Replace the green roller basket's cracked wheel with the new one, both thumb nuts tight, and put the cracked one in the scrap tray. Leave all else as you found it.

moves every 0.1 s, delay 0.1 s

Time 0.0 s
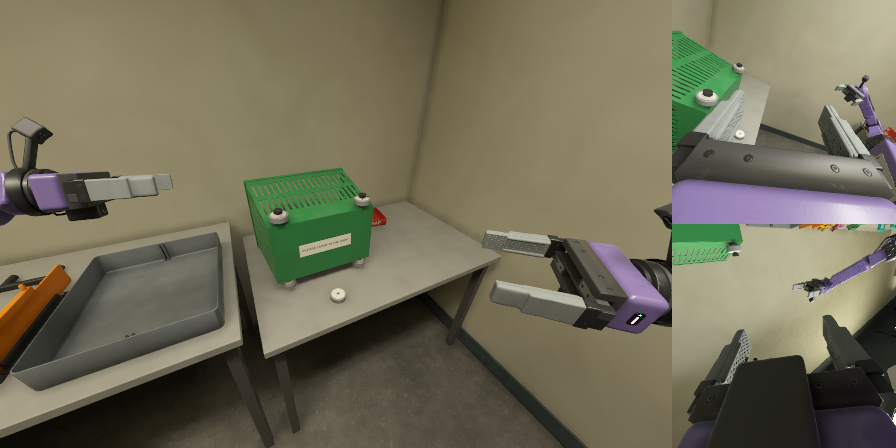C530 R551549308409507540461508408094e633586220 L427534342591507541542475413094e368567244 E500531

hold
R500498500 L500498500
R500493500e500493500 L500493500e500493500
R500485500e500485500 L500485500e500485500
R500477500e500477500 L500477500e500477500
R500471499e500474501 L500471499e500473501
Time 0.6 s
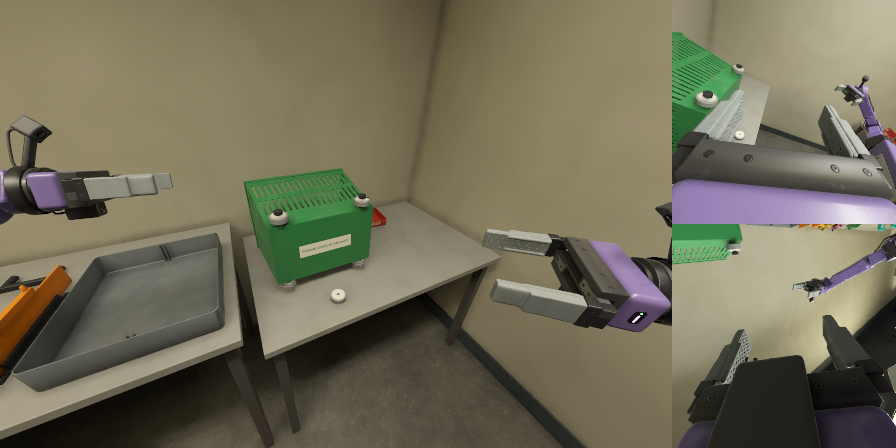C530 R551549308409507540461508408094e633586220 L427534342591507541542475413094e369567244 E500531

R500467499e501472503 L500467500e501470501
R500471500e500473502 L500471500e501472501
R500476500e500476500 L500476500e500476500
R500476500e500476500 L500476500e500477500
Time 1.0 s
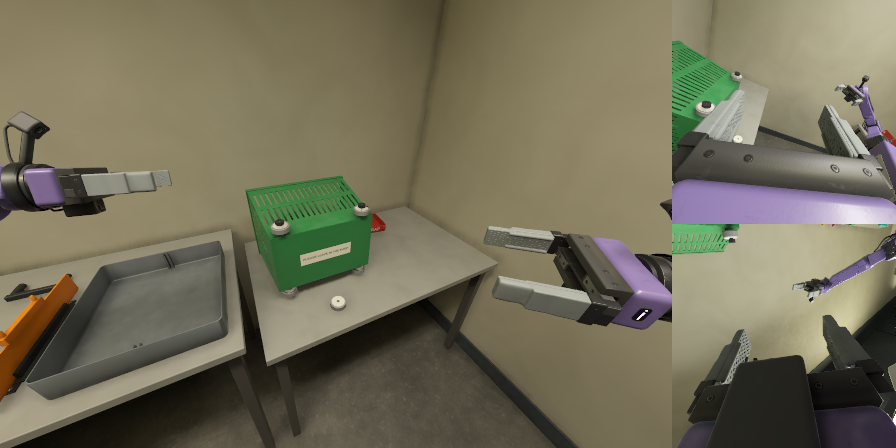C530 R551547308408507540461508408094e634586221 L427532342591507541542475413094e369566245 E500531

R500476500e500477500 L500476500e500477500
R500477500e500477500 L500477500e500477500
R500479500e500478499 L500478500e500478499
R500479500e500479499 L500479500e500479499
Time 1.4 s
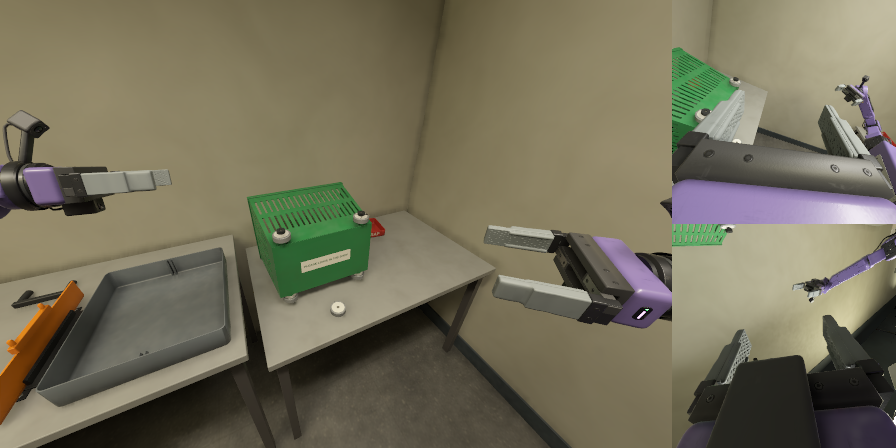C530 R551547308408507540461508408094e634586221 L427532342591507541542475413094e369566245 E500531

R500479500e500479500 L500480500e500479500
R500478500e500479500 L500479500e500479500
R500479500e500478500 L500479500e500479500
R500480500e500480499 L500479500e500480500
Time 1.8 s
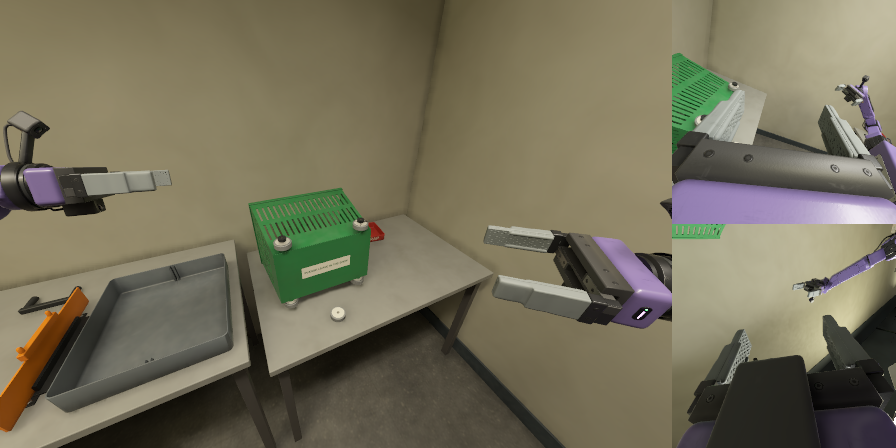C530 R551547308409507540461508408094e634585221 L427532342591507541542475413094e369566245 E500531

R500485500e499481498 L500484499e499482499
R500490500e499486497 L500490500e499487498
hold
hold
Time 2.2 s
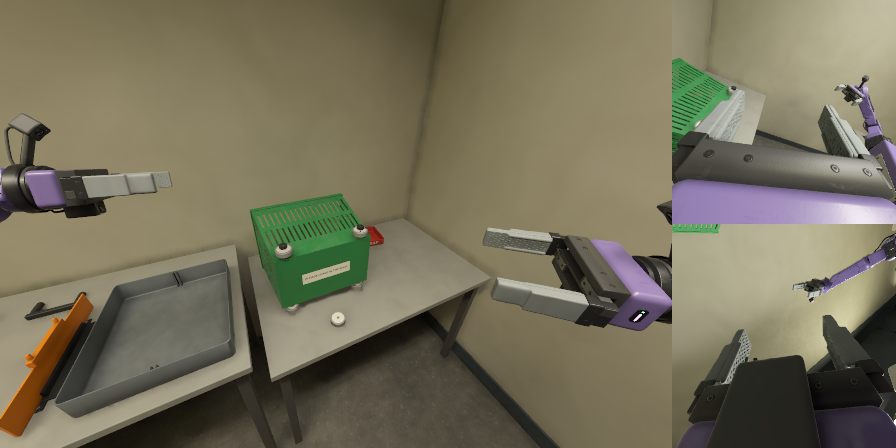C530 R551549308409507540461508408094e633586220 L427534342591507541542475413094e368567244 E500531

hold
hold
hold
hold
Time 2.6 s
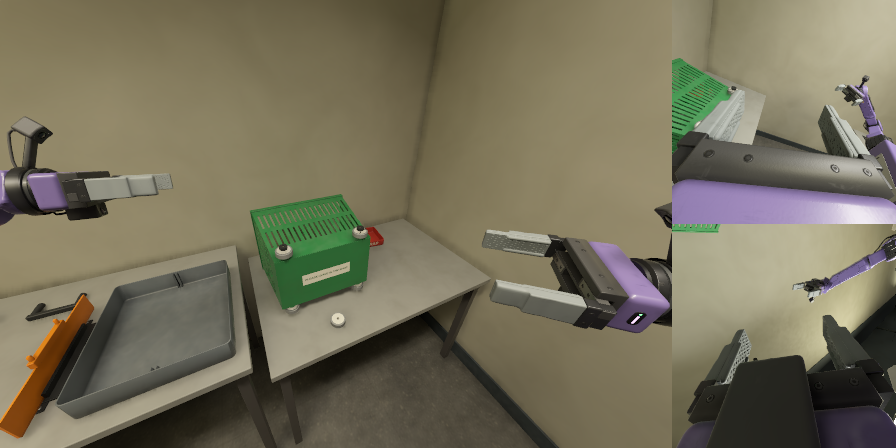C530 R551549308409507540461508408094e633586220 L427534342591507541542475413094e368567244 E500531

B500500494
B500500482
R501500500 L501500500 B500500466
B500500450
B500500438
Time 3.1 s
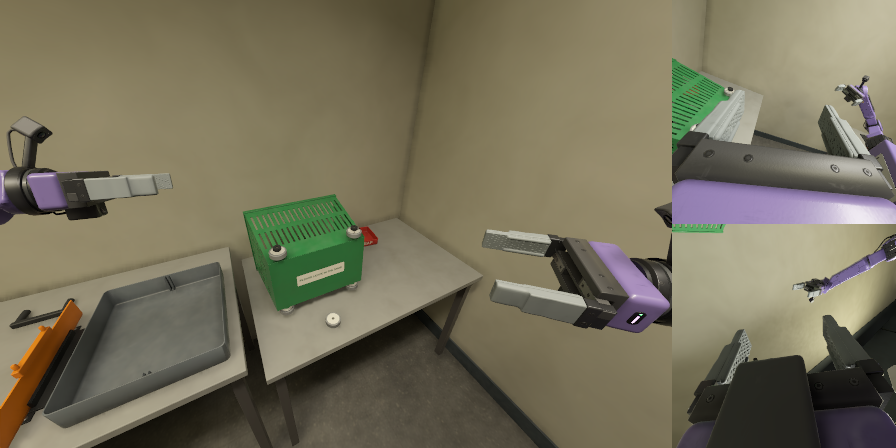C530 R551549308409507540461508408094e634586220 L427534342591507541542475413094e369567244 E500531

R502500499 L503499501 B500500429
B500500423
R501500499 B500500420
B500500421
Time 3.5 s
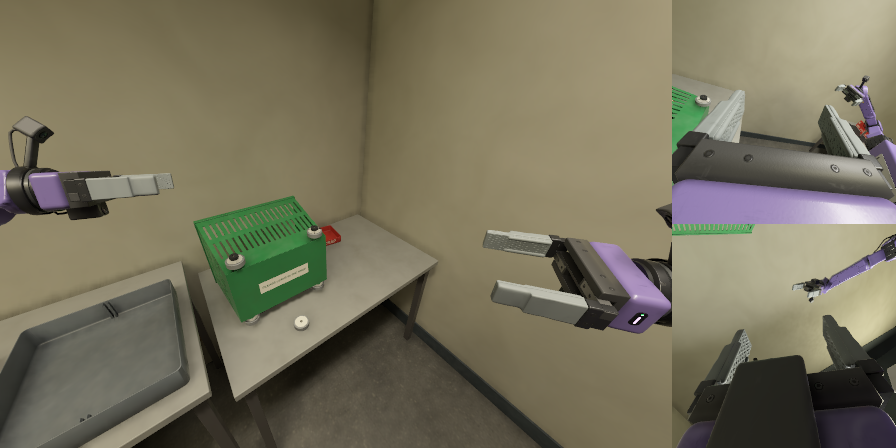C530 R551549308409507540461508408094e633586220 L427534342591507541542475413094e369567244 E500531

B500500427
B500500435
R499499500 B500500446
L499500499 B500500459
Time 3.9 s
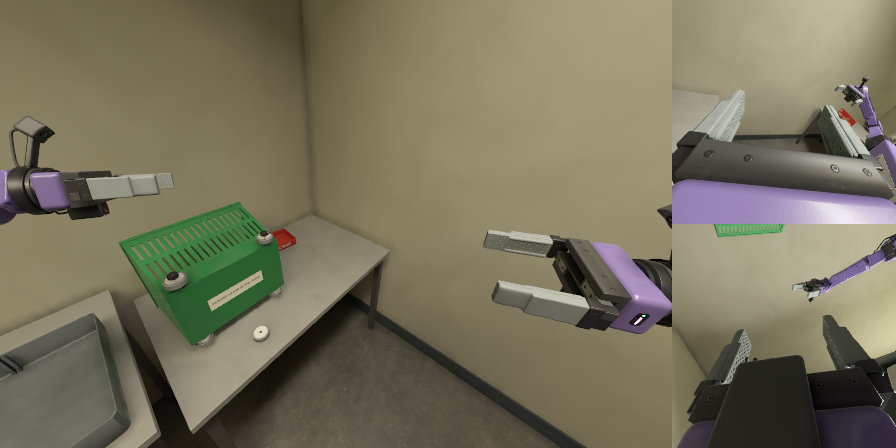C530 R552549308409507540461508408094e633586220 L427534342591507541542475413094e368567244 E500531

L498500499 B500500475
R498500500
L497500499 B505500499
R498500500 B512500501
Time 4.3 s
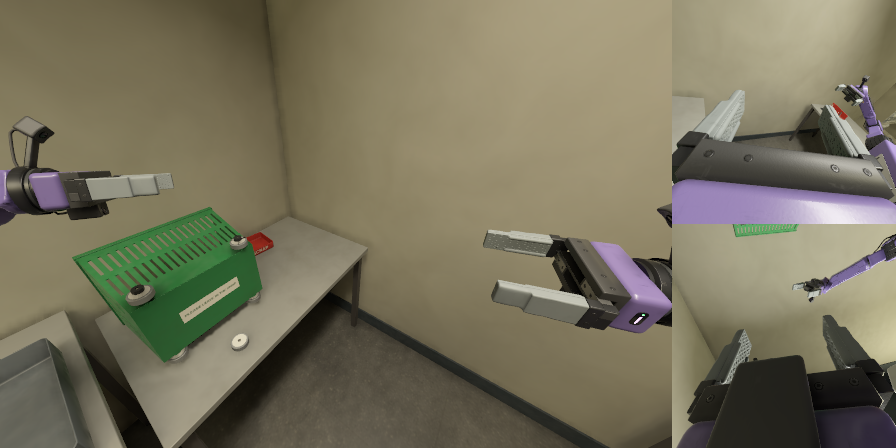C530 R551549308409507540461508408094e633586220 L427534342591507541542475413094e368567244 E500531

B521500501
B528500500
B536500500
B543500500
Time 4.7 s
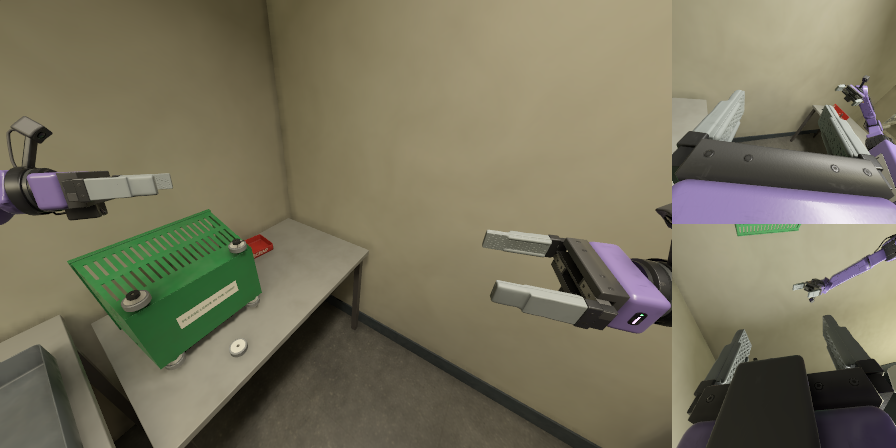C530 R551549308409507540461508408094e633586221 L427534342591507541542475413094e369567245 E500531

B550500500
B556500500
B561500500
B566500500
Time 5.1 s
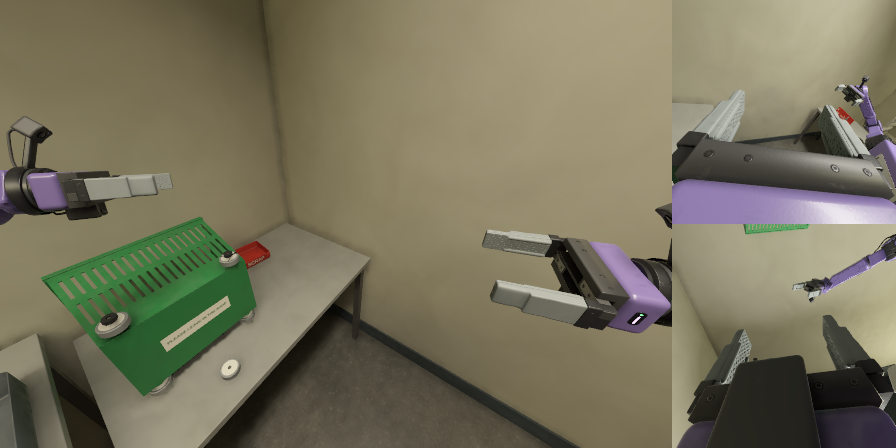C530 R551549308409507540461508408094e633586221 L427534342591507541542475413094e369567245 E500531

B570500500
B574500500
B576500500
B578500500
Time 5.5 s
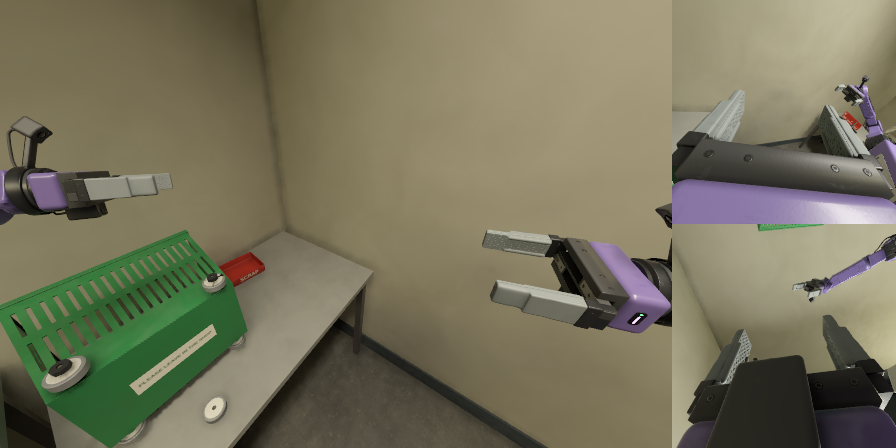C530 R551549308409507540461508408094e633586220 L427534342591507541542475413094e368567244 E500531

R500500501 B579500499
B579500499
B578500500
B576500500
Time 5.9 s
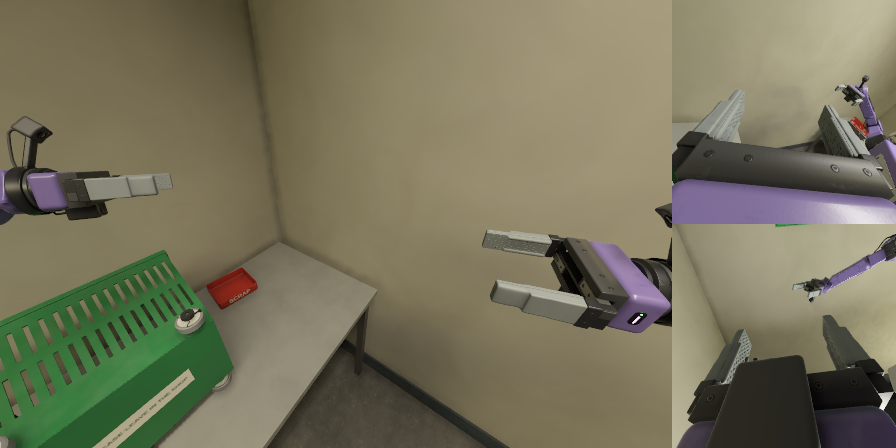C530 R551549308409507540461508408094e633586220 L427534342591507541542475413094e369567244 E500531

B573500500
B570500500
B566500500
B561500500
